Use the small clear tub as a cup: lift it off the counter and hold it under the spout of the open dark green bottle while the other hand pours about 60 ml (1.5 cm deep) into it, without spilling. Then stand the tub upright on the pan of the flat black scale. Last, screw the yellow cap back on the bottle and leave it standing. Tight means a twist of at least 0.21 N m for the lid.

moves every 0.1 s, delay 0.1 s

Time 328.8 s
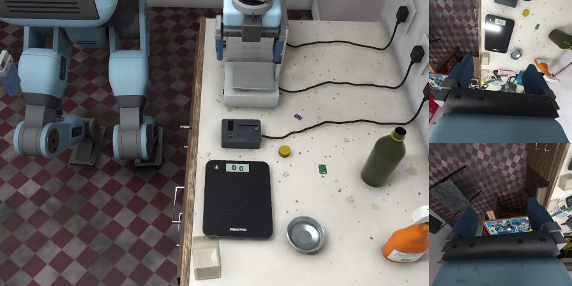C553 R398635382500600500600500497094e307605421 L516633402500600500600500497094e554615490

hold
R505506499500503497500 L505505500501503498500
R512514497501509491500 L514513499501507495500e503511499
R521525493502515484500 L525523497502512491500e504515500
R530535490503521479500 L535532496503517487500
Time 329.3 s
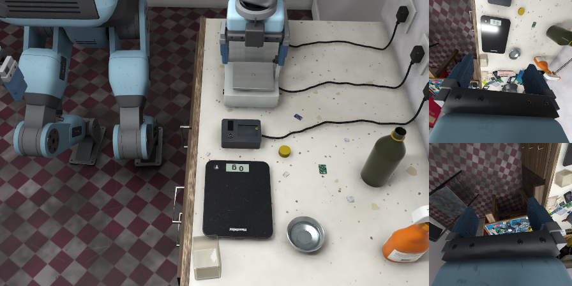C553 R402639381509600500599491487094e307607420 L520637401505600501599495489094e554617490

R536542489505525475500 L541537495505520485500
R538544488507526472500 L544540496506522484500
R539545488510526470500 L545541496507523483500e505522504
R539544488513525470500 L545541496509523482500e504522502
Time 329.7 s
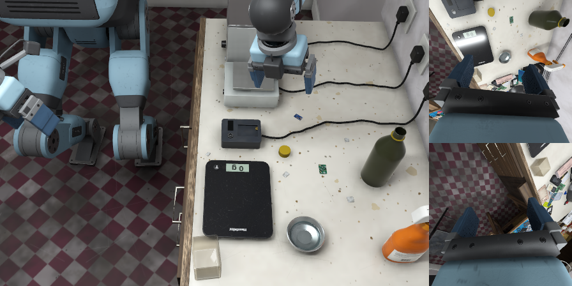C553 R420660375551586498572456447094e304630414 L541656399532595503585473454094e557626492

R538544488515523470500 L545542496512523481500e503519501
R537543488517521469500 L544542497513523481500e503518503
R537542489520519469500 L544541498515523481500e502516501
R537542489522516469500 L544542498517522481500e501513499
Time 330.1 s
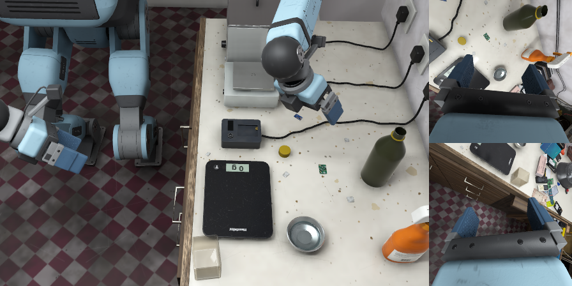C553 R434676371580560496533450420094e305650414 L558672398555583505559466427094e558633492

R536542488523513469500 L543542498519521481500e500511495
R535542488524510469500 L542542499522520480500e500513493
R532539489524508471500 L538539500522518481500e499511491
R527536491522506474500 L534535500520516483500e499510490
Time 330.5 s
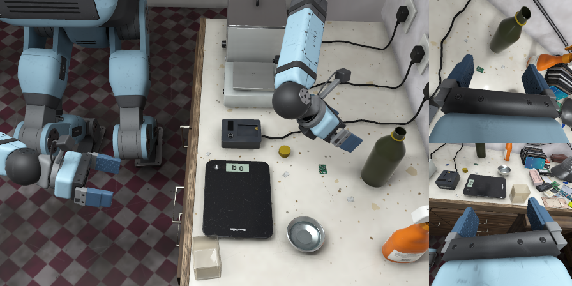C553 R451696365599516494498480402094e324693426 L579692398580559507521484403094e558639490

R520527493516504480500 L526526499516512486500
R514519496511502486500 L517518500511508490500
R508510498506501492500 L508509500506504495500
L503503500
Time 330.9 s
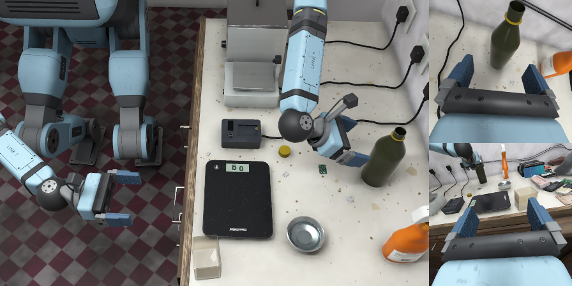C553 R457705363600496492492499400094e338703436 L587700398589545506507499400094e557641487

hold
L499500500500500500500
hold
L506505499
R500500500 L515512498e500505497
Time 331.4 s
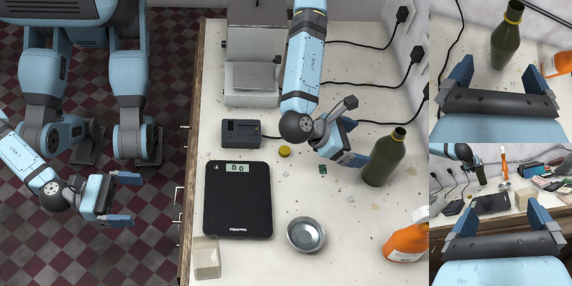C553 R458705363600495492492500400094e340704437 L587701398589544506506500400094e557641486

L523518497e500507495
L529521497500501499500
L530517499
L529509500
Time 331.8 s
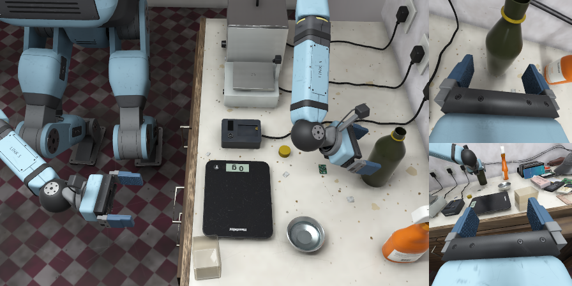C553 R458705363600495491491500400094e340704437 L596708396590544505506500400094e556644484

L525503501
L520502501
L513501501
L506500500
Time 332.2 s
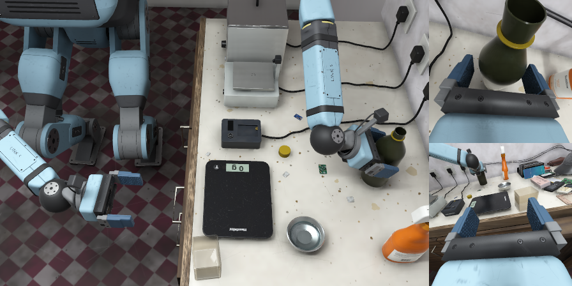C553 R457705363600495491491500400094e340704437 L607711397590544505506500400094e556645483

hold
hold
L499500500500500500497
hold
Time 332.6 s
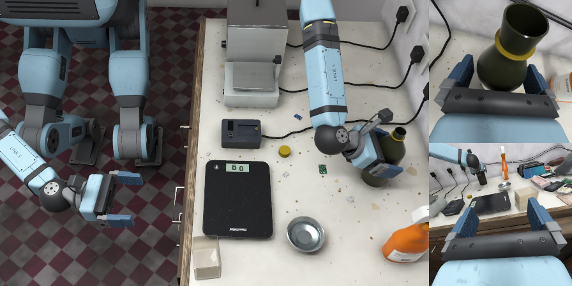C553 R458705363600495492492500400094e340704437 L609711397590544505506500400094e556645483

hold
L500500500500500500497
hold
L500500500500500500497
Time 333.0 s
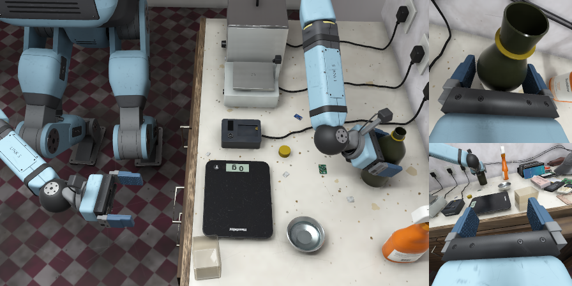C553 R458705363600495492492500400094e340704437 L609711397590544505506500400088e556645483

hold
L500500500500500500497
hold
L500500500500500500497
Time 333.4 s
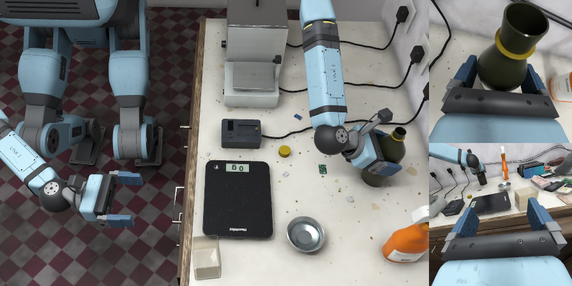C553 R458705363600495492492500400094e340704437 L609711397590544505506500400082e556645483

hold
L500500500500500500497
hold
L500500500500500500497
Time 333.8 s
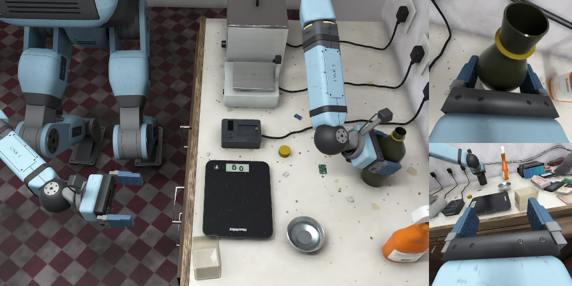C553 R458705363600495492492500400094e340704437 L609711397590544505506500400076e556645483

hold
L500500500500500500497
hold
L500500500500500500497
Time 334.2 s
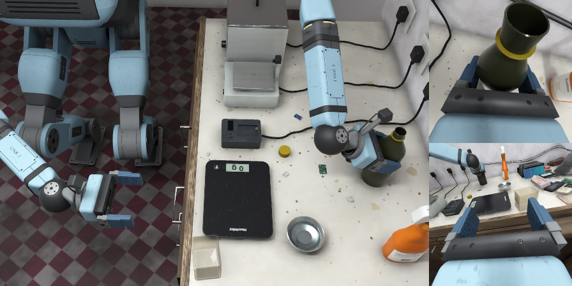C553 R458705363600495492492500400094e340704437 L609711397590544505506500400070e556645483

hold
L500500500500500500497
hold
L500493500
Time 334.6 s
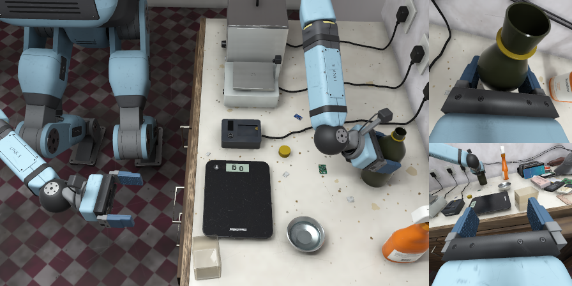C553 R458705363600495492492500400094e340704437 L609711397590544505506500400069e556645483

L500481500
L490473496500505500500
L475473491500512500500
L460479486500520500500
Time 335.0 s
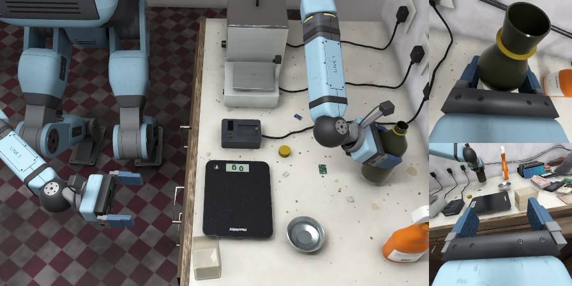C553 R458705363600495492492500400094e340704437 L604701395590544497497500400069e558643489

L448487482500527500500
L441490480500530500500
L438491479500530500500
L437492479499530500500
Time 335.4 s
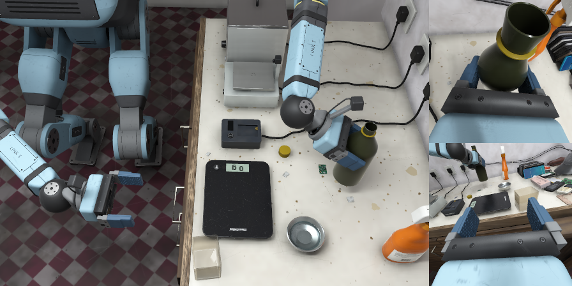C553 R458705363600495492492500400094e340704437 L582696388583544465461500408069e559644497

L437493480499531500500
L437494481500531500500
L435494480500530500500
L435495481500529500500e499497494
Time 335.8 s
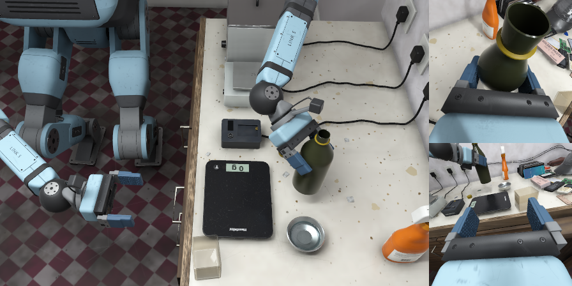C553 R458705363600495492492500400094e340704437 L555693379559544432424500435069e560644501

L435496482500529500500e500496491
L434496482500530500500e498496488
Re500501500 L434497482500530500500e497496484
L434498484500529500500e495496480
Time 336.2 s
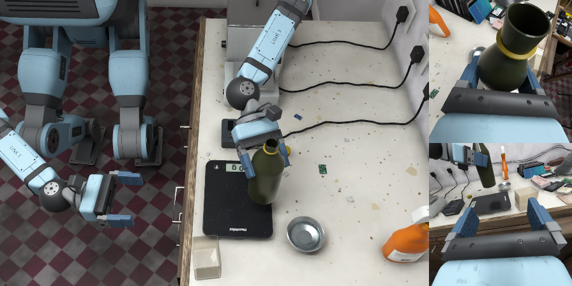C553 R458705363600495492492500400094e340703437 L526691371524544413404500473069e559643497

L434498484500529500500e494494476
L434499485500529500500
L434499485500528500500
L434499486500527500500
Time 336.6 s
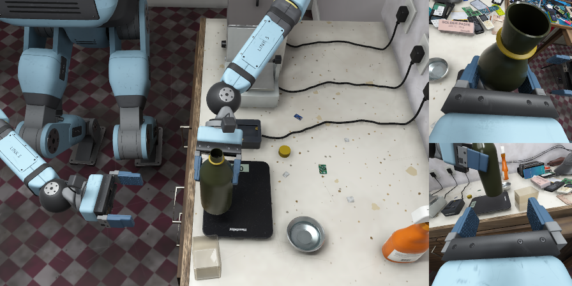C553 R458705363600495492491500400094e340704437 L494690364481543412402500521069e556640483

L435499487500527500500
L440500491500522500500
R500500500 L447499496500512500500
L456500501501505500500
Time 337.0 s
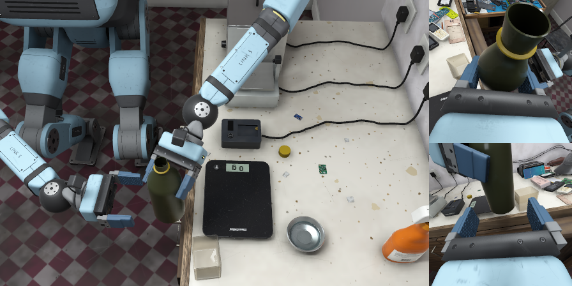C553 R458705363600495492491500400094e340704437 L471690360457543421412500548069e551636471

L464500502500502500500
L472500502
L479500502
L487499502
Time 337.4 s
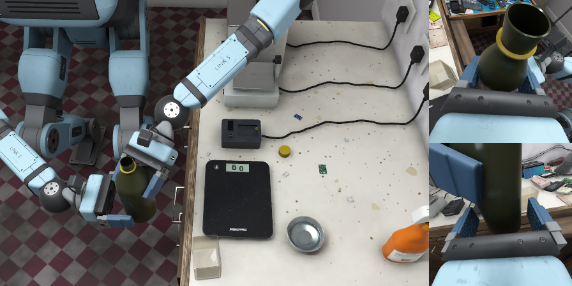C553 R458705363600495491491500400094e340704437 L456690360455543422414500551069e547637462

L495500501
L499499500
hold
R500500500500500500494 L500499500500500500504
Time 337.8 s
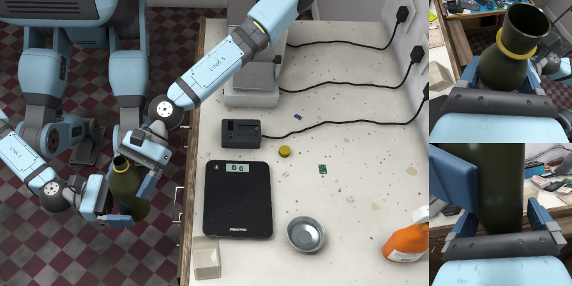C553 R458705363600495492491500400094e340704437 L453690361455543422414500551069e545638460

hold
hold
R500500500500500500494
hold
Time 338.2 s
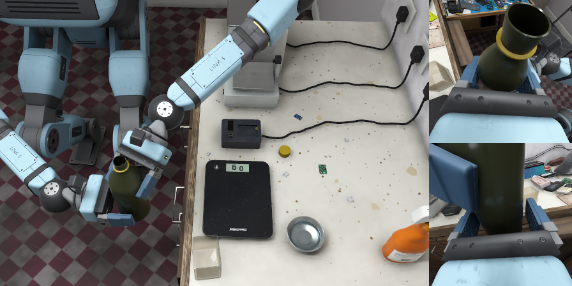C553 R458705363600495492491500400082e340704437 L453690361455543422414500551069e545638460

R500499500500500500494
hold
R500500500500500500494
hold
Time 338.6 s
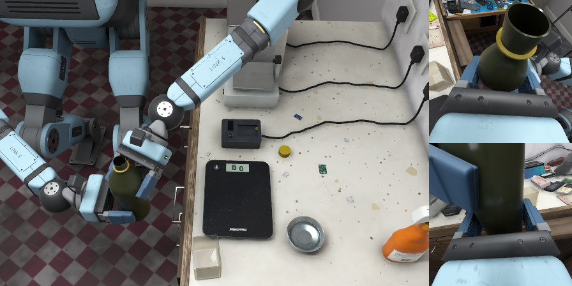C553 R458705363600495491491500400070e340704437 L453690361455544422414500551069e545638460

R500500501500500500494
hold
hold
L500500500500500500525
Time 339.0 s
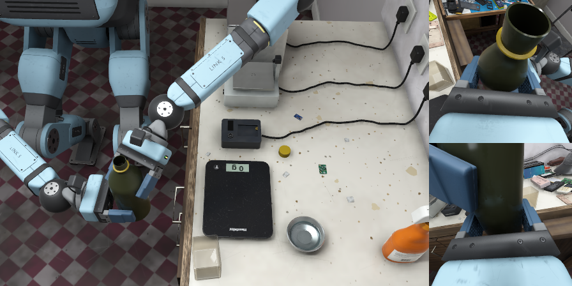C553 R458705363600495491491500400069e340704437 L453690361454544422414500551069e545638460

hold
hold
hold
hold
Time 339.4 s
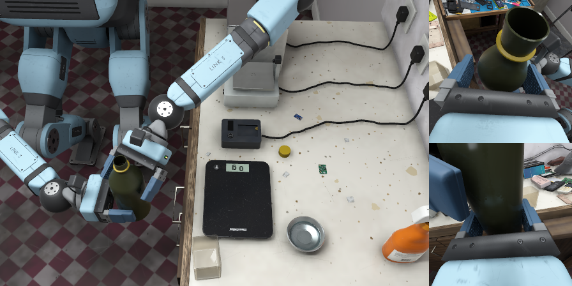C553 R458705363600495492491500400069e340704437 L453690361454544422414500551094e545637460

L504499507
L510497517
L518496528
L526497535500498500500
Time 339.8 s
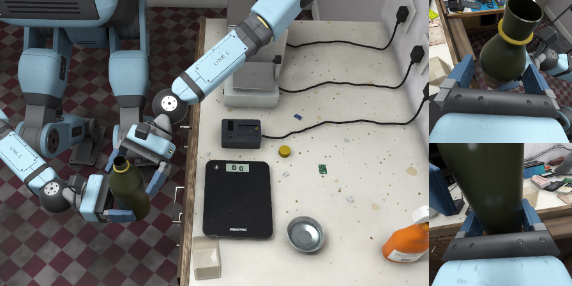C553 R458705363600495492492500400069e340704437 L457689366455544422414500551094e548637463

L536506524501492500500
L546521503503484499500
L550533485503477499500
R500500499 L549538476502474500494e497512489
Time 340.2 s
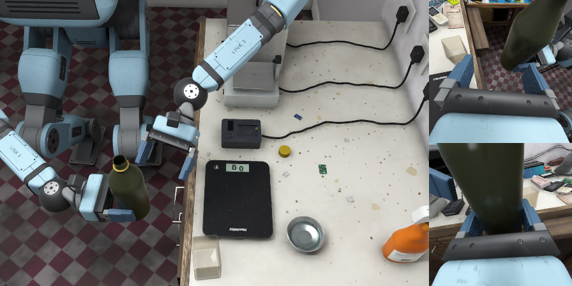C553 R458705363600495491491500400069e340704437 L474694372469546417406500535094e554641478

L542539473501474500500
L532538472500476499494
R500500500 L522532477500481499500
L513522484500487500500
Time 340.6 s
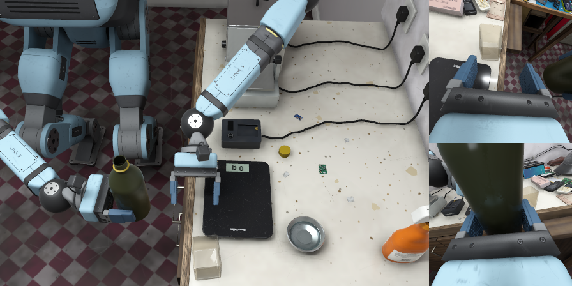C553 R458705363600495491491500400069e340704437 L492713360503547412400500496082e550648468

L506510491499492500500
L502504497
hold
L500500500500500500497
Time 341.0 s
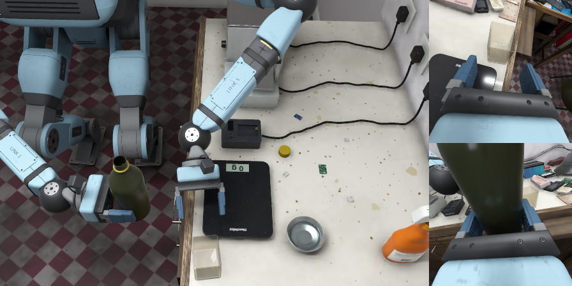C553 R458705363600495491491500400069e340704437 L493716357510546412401500489082e549649465

hold
L500504494
L501511486
L503517478
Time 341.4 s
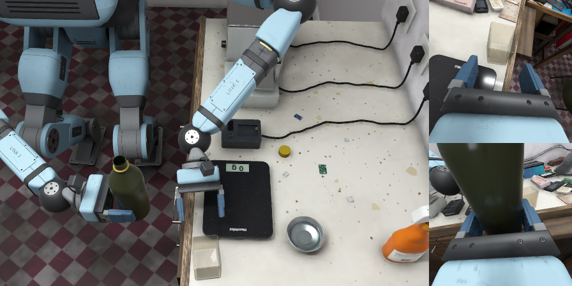C553 R458705363600495491491500400069e340704437 L494718355510547412401500489079e547650463

L504520472
L504517471501501500500
L503510473
L502505477500500500500
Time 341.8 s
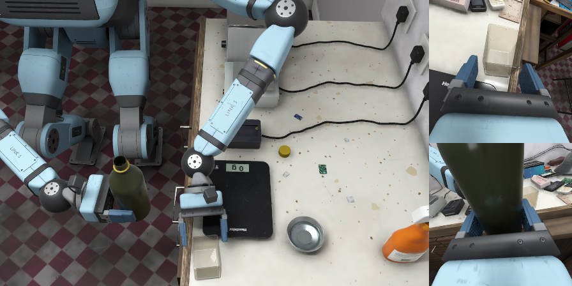C553 R458705363600495491491500400069e340704437 L495725344509547412401500490079e543653456

L502503481
L502502488
hold
L500499500
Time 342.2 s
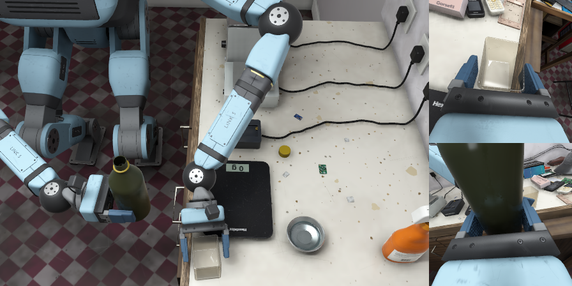C553 R458705363600495491491500400069e340704437 L496726337509547412401500490079e539655451

hold
L500500500500500500497
hold
hold
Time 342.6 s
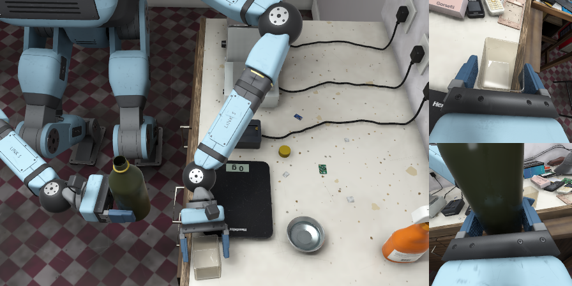C553 R458705363600495492491500400069e340704437 L496726337509547412401500490076e539655451

L500500500500500500497
hold
L500500500500500500497
hold
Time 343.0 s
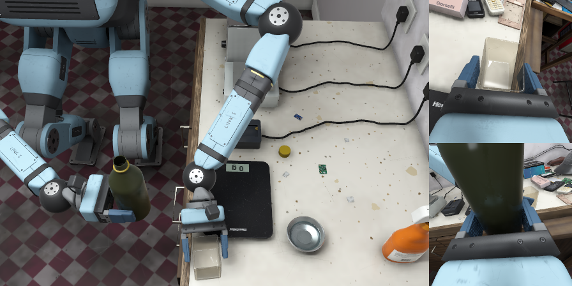C553 R458705363600495492491500400069e340704437 L496726337509547412401500490070e539655451

L500499500500500500497
hold
L500500501500500500497
hold
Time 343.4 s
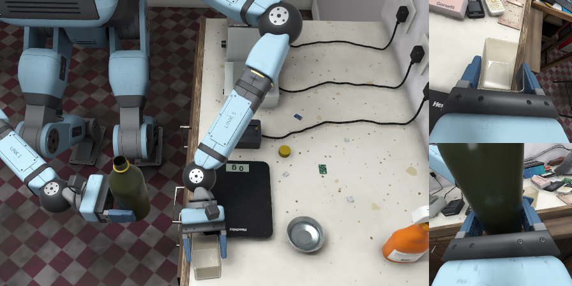C553 R458705363600495492491500400069e340704437 L496726337509547412401500490064e539655451

L500500500500500500497
hold
L500500500500500500497
hold
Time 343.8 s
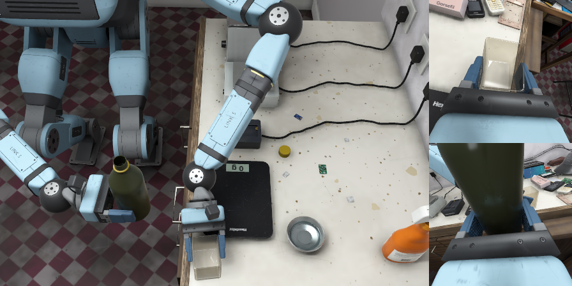C553 R458705363600495492491500400069e340704437 L496726337509547412401500490060e539655451

L500500500500500500497
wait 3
R498501498498502501500 L500493500
R496503495495505502500 L500481501e503487502
R493506490491509504500 L498475507500505500500
R490508486488513506500 L497477517500512500500
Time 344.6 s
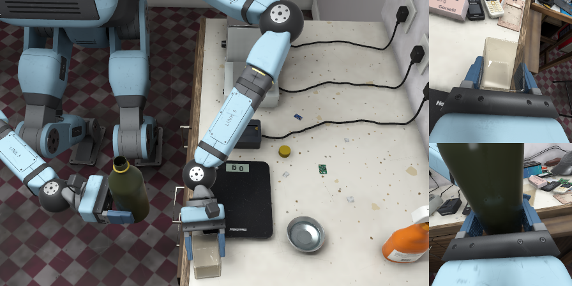C553 R457706361599497486486494401069e338705437 L496721337508547412400500491060e541650453

R490509485485515508500 L497484527500519500500
R493509485483516509500 L496490533499524500500
R496508486483517509500 L495495536499526500500
R500506488483517508500 L495497537500526500500
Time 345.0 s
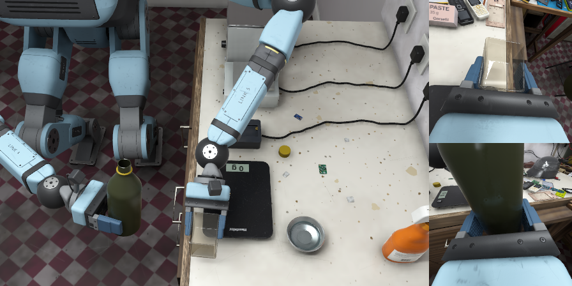C553 R453710355594502467469472409069e335707437 L494715347486547413401500516060e548647463

R505504489483517508500 L495497538500526500500
R509502491483517509500 L495498539500527500500
R512499495482515510500 L495499539500527500500
R512498498482512511500 L495499539500527500500
